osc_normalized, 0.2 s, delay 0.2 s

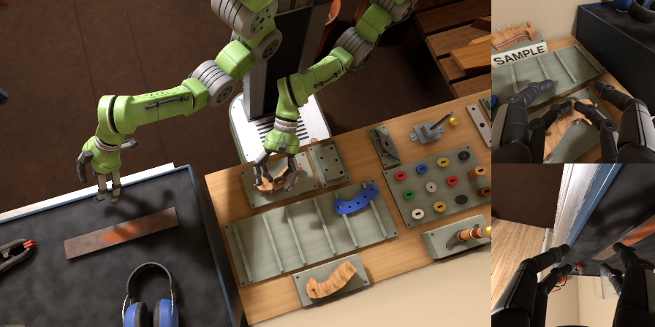R 296 -676 167, 20 -58 -79, 94 34 0, 65, tips 18 -12 146, 18 69 147, -18 52 147, -18 -9 146. L 424 -227 93, 70 -40 -59, -49 -87 1, 60, tips 18 38 147, 18 -38 147, -18 -8 144, -18 8 144. Base. Camera 637 -368 1082, -28 8 -96, 30 95 -1

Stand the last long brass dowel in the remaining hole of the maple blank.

[0.000, 0.000, 0.000, 0.000, 0.000, 0.000, -0.03, 0.000, 0.000, 0.000, 0.000, 0.000, 0.000, 0.000, 0.000, 0.000, 0.000, 0.000, 0.000, 0.002, 0.002, -0.008, 0.001, 0.010, 0.001, 0.06, 0.000, 0.000, 0.000, 0.000, 0.000, 0.000, 0.000, 0.000, 0.000, 0.000, 0.000, 0.000, 0.000, 0.000, 0.000]
